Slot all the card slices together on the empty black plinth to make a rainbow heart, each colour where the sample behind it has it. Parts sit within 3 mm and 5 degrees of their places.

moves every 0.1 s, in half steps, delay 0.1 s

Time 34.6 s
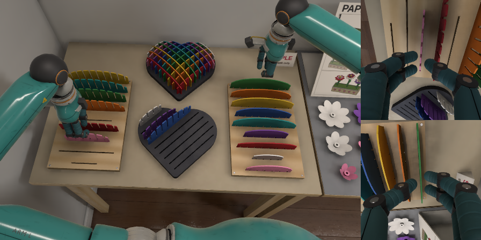C562 R566673387500600506503494600010t500486646i512513647m488513647e614619326 L435681336500600494503506600010t500514645i512487647m488487647e407626271

L500502502
hold
L500500500
L500506500
L500516500
L500520500
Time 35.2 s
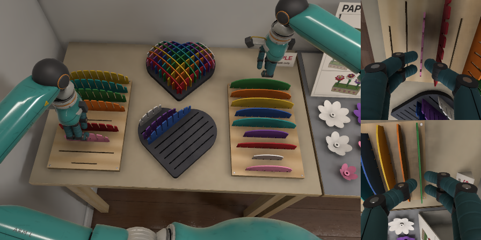C562 R566673387500600506503494600010t500486646i512513647m488513647e614619326 L435683337500600494503506600010t500514645i512487647m488487647e407626271

L500518502
L500516502
L500514500
L500510500
hold
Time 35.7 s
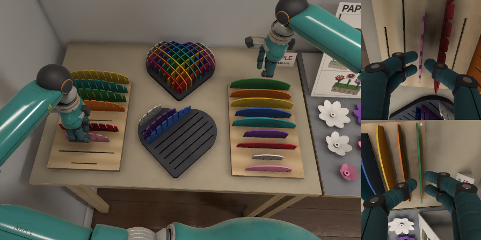C562 R566673387500600506503494600010t500486646i512513647m488513647e614619326 L435687337499600494503506600010t500514645i512487647m488487647e407626271

L500502500
hold
Lt500499500i500501500m500501500
Lt500495500i500506500m500506500
hold
Lt500495500i500506500m500506500
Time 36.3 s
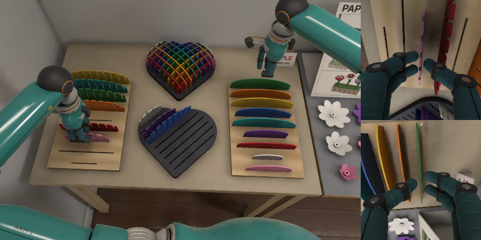C562 R566673387500600506503494600010t500486646i512513647m488513647e614619326 L435688337499600494503506600002t500510646i512492647m488492647e407626271

Lt500495500i500505500m500505500
Lt500494497i500505497m500505497
Lt500485491i500512493m500512493
L500492500t500476485i500519489m500519489
L500476500t500476485i500519490m500519490
L500452500t500477486
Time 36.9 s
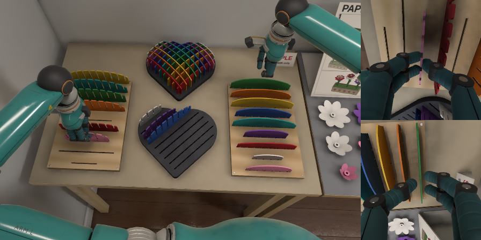C562 R566673387500600506503494600010t500486646i512513647m488513647e614619326 L435686337500600494503506600000t500508644i512494646m488494646e407626271

L500430500
L508418503498496500500
L525416508498490500500
L557436518496476501500
L589470529496460503500
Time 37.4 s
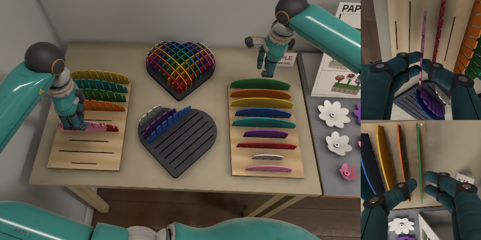C562 R566673387501600506503494600010t500486646i512513647m488513647e614619326 L441665339500600493493507599000t500507644i512494646m488494646e410623277

L609492539494452503500
L613500540494452503500
L611500538496450503500
L611500538496450503500e561472572
L602510536496454501500e560480566
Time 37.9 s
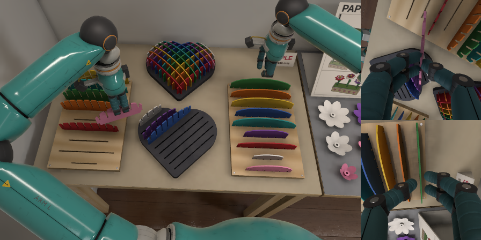C562 R566673387501600506503494600010t500486646i512513647m488513647e614619326 L469664348500599489453510588000t500507644i512494646m488494646e425612298

R500500500 L591524531498458500500e554488555
L562544521500470500500e536500537
L528566510500488500500
L507568503
L500556500
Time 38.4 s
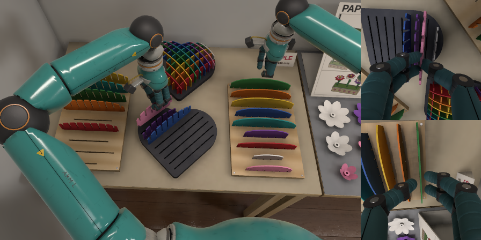C562 R566673387501600506503494600010t500486646i512513647m488513647e614619326 L486678354502599487431511572000t500507644i512494646m488494646e433612308

L498534500
L498514500
hold
hold
hold
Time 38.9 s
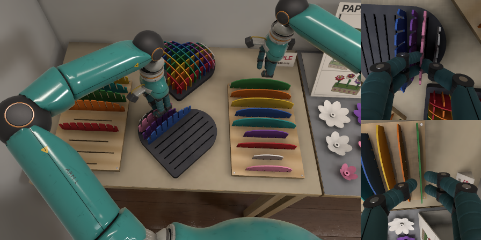C562 R566673387500600506503494600010t500486646i512513647m488513647e614619326 L486683354502599487432511572000t500507644i512494646m488494646e433613308

L500502500
L498506500
L496510501498498500500
L496510501
L498506500
L498504500
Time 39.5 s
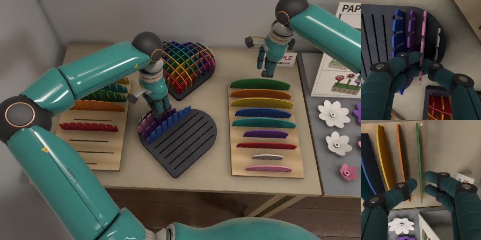C562 R566673387500600506503494600010t500486646i512513647m488513647e614619326 L485684354503599486431512571000t500507644i512494646m488494646e433614308

L496504501
L494502501
L494502501
L496502501
L496502501
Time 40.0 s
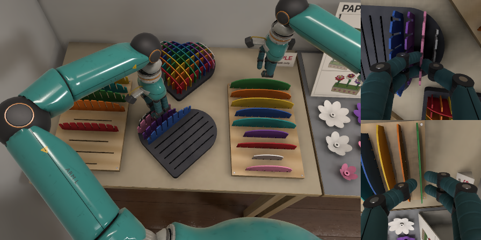C562 R566673387500600506503494600010t500486646i512513647m488513647e614619326 L484685354503599487431512572000t500507644i512494646m488494646e433614308

L498500502
L502500502
L506502499504500501500
L508504497508500499500
L504504499505500495500
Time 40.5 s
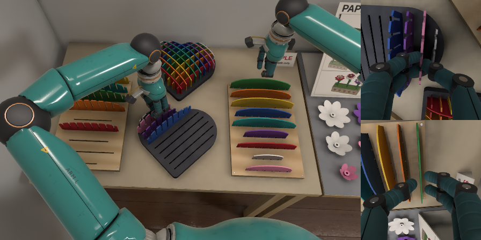C562 R566673387500600506503494600010t500486646i512513647m488513647e614619326 L485685354502599489431510572000t500507644i512494646m488494646e432614307

L496504503499500492500
L492504503496500488500
L492502503496500488500
L496500501497500492500
L498500500
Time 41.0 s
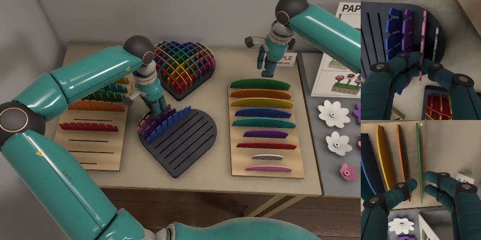C562 R566673387500600506503494600010t500486646i512513647m488513647e614619326 L484686355511599487432517571000t500507644i512494646m488494646e430615306

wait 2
Lt500487494i500511495m500511495
Lt500499500i500501500m500501500
Lt500501500i500499500m500499500
Lt500502500i500498500m500497500
Lt500503499i500497499m500497499
hold
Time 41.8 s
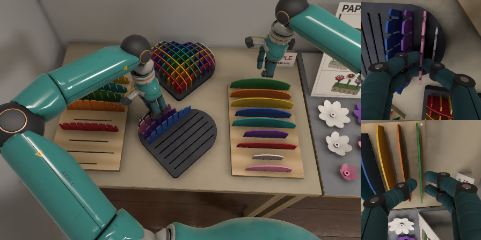C562 R566673387500600506503494600010t500486646i512513647m488513647e614619326 L484686355511599487432517571004t500511645i512491646m488490646e430615306

hold
Li500498500m500498500
Lt500501501i500498501
Lt500501501m500498501
Lt500501501
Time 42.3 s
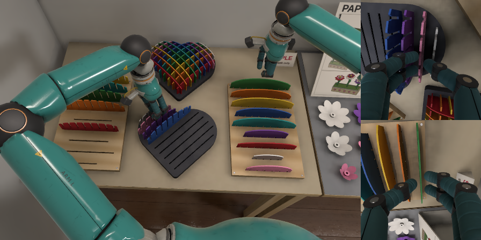C562 R566673387500600506503494600010t500486646i512513647m488513647e614619326 L484686355511599487432517571008t500513645i512488647m488488646e430615306

Li500499500
Lt500501500
L500492500
L500476500
L490458497500504500500
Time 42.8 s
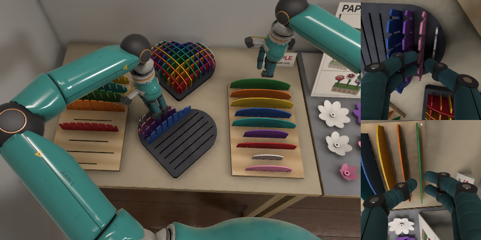C562 R566673387500600506503494600010t500486646i512513647m488513647e614619326 L484684355511599487432517572010t500514645i512487647m488487647e430615305

L469446494502514500500
L440452489504526501500e469504468
L411476483505538503500e457514456
L394496481505546503500e454518448
L390502482507550503500
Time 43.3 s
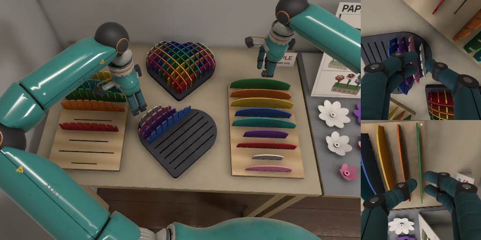C562 R566673387500600506503494600010t500486646i512513647m488513647e614619326 L465675351507599488455514588010t500514645i512487647m488487647e421616295

L388502480507550503500
L390500480507550503500
L398508480507546503500
L413524484507540503500
L440536489505528503500
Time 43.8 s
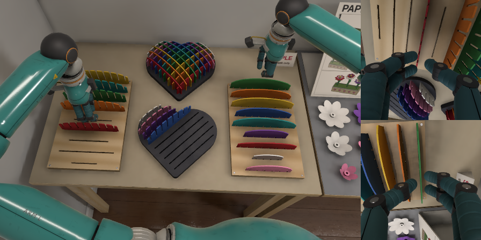C562 R566673387500600506503494600010t500486646i512513647m488513647e614619326 L436677346501600493497507600010t500514645i512487647m488487647e411622280

L473542496
L494534499500504502500
L500516500
hold
L500500500
